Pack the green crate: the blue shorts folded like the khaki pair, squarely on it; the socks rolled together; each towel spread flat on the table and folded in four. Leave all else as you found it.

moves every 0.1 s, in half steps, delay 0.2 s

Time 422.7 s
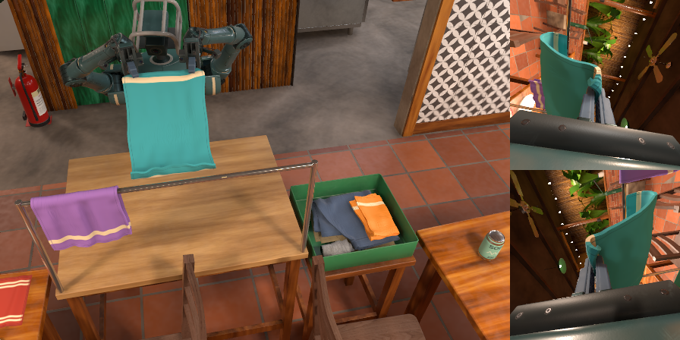C544 R411710575540503409499600503005e331752646 L453709585506503400500400497005e488737698

hold
hold
hold
hold
hold
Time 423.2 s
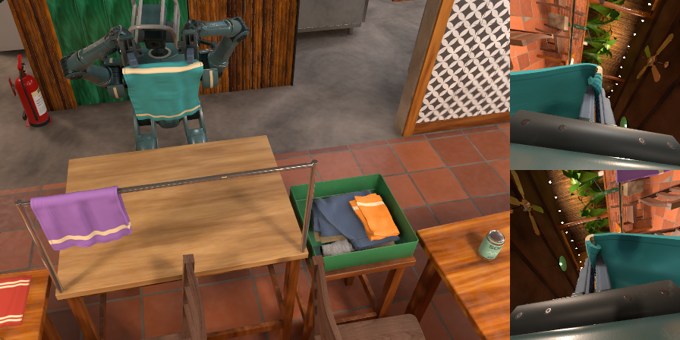C544 R410710582541504409499600503005e329752651 L452709592507503400500400497005e487737704

hold
hold
R500500500500500500500 L500500500
hold
hold
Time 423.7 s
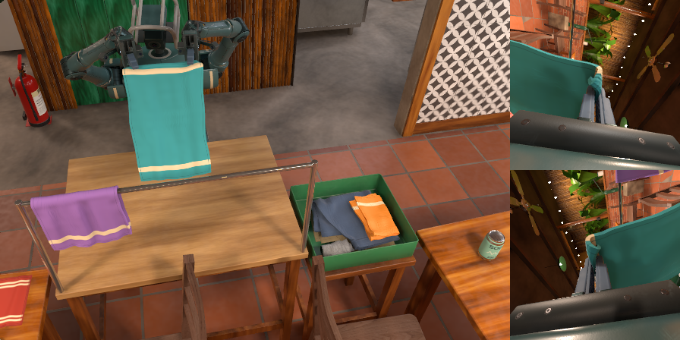C544 R410710582541504409499600503005e329752651 L452709592506503400500400497005e487737704

hold
hold
hold
hold
hold
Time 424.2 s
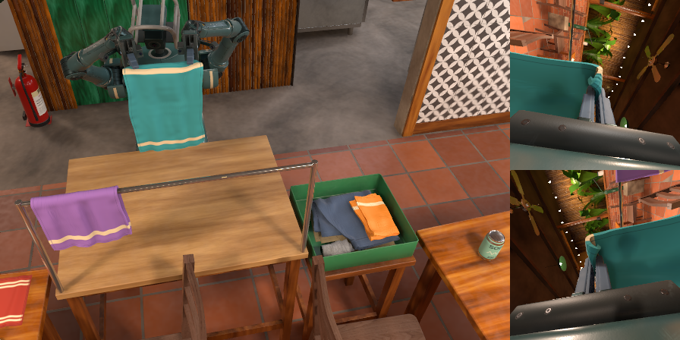C544 R410710582541503409499600503005e329752651 L452709592507503400500400497005e487737704

hold
hold
hold
hold
hold
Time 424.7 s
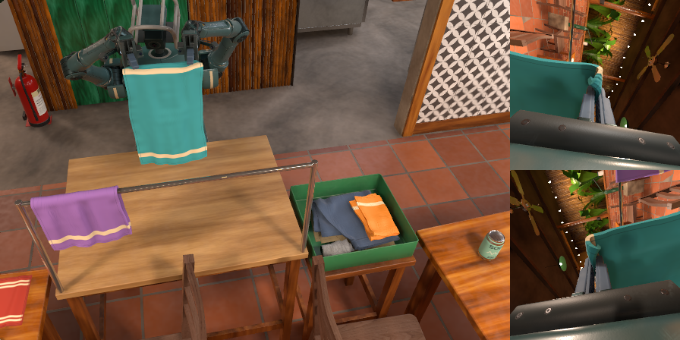C544 R410710582541503409499600503005e329752651 L452709592507503400500400497005e487737704

hold
hold
hold
hold
hold
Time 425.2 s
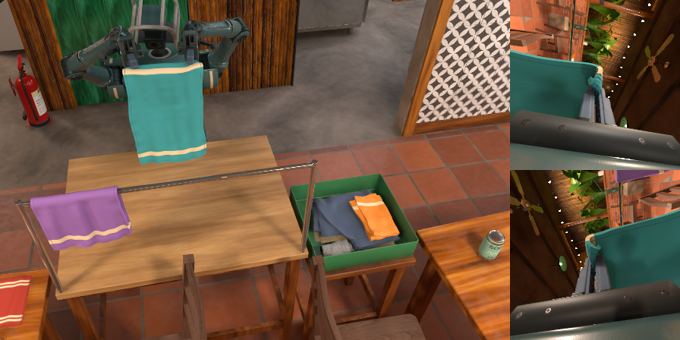C544 R410710582541503409499600503005e329752651 L452709592507503400500400497005e487737704

hold
hold
hold
hold
hold
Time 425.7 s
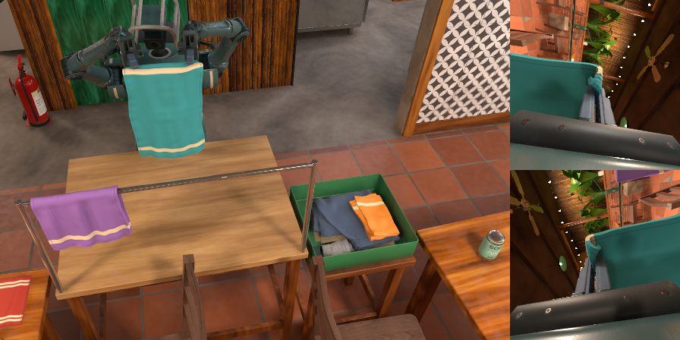C544 R410710582541503409499600503005e329752651 L452709592507503400500400497005e487737704

hold
hold
hold
hold
hold
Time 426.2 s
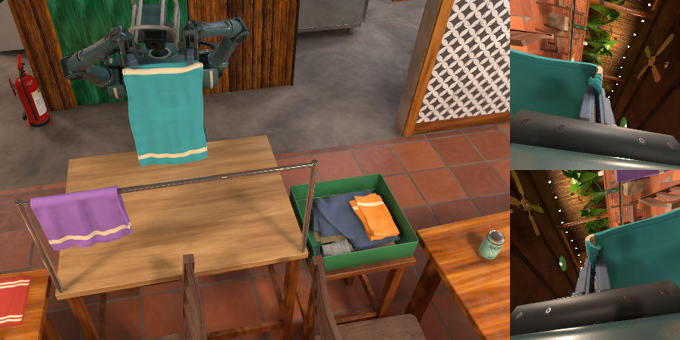C544 R410710582541503409499600503005e329752651 L452709592507503400500400497005e487737704

hold
hold
hold
hold
hold
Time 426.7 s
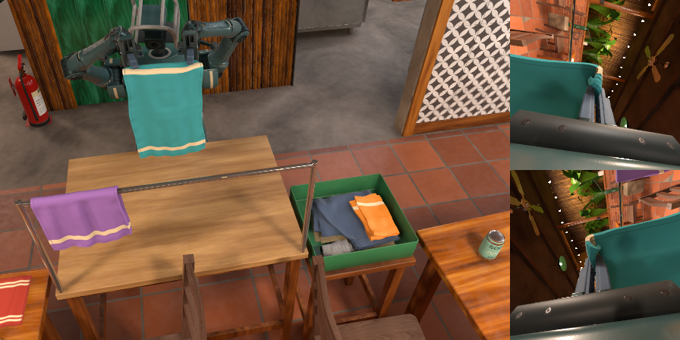C544 R410710582541503409499600503005e329752651 L452709592507503400500400497005e487737704

hold
hold
hold
hold
hold
